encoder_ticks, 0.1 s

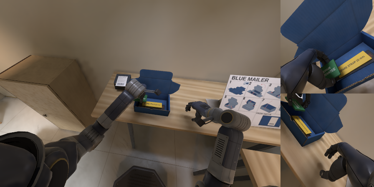R joints 34 11 -18 113 29 -85 -30, 468 -226 88, 13 5 -99, 91 38 14, 45, tips 15 17 125, 23 77 125, 6 77 125, -10 40 66, -22 39 60. L joints 13 35 -46 96 3 -87 35, 543 71 98, 5 0 -100, -100 0 -5, 49, tips 15 -12 124, 24 -77 126, 6 -77 125, -10 -43 56, -22 -42 51. Torso joints 592. Base. Camera 111 12 630, 65 11 -75, 16 -99 0
2437,2176,1840,3337,2379,1076,1709,45,15,17,125,23,77,125,6,77,125,-10,40,66,-22,39,60,2200,2447,1528,3142,2084,1055,2448,49,15,-12,124,24,-77,126,6,-77,125,-10,-43,56,-22,-42,51,592,0,0,2048

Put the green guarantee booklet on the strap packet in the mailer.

2437,2176,1840,3338,2379,1076,1709,45,15,17,124,23,78,125,6,77,125,-10,40,66,-22,39,60,2106,2480,1526,3090,2062,1048,2525,35,17,-38,120,23,-64,124,6,-65,122,-10,-42,56,-21,-41,51,592,0,0,2048
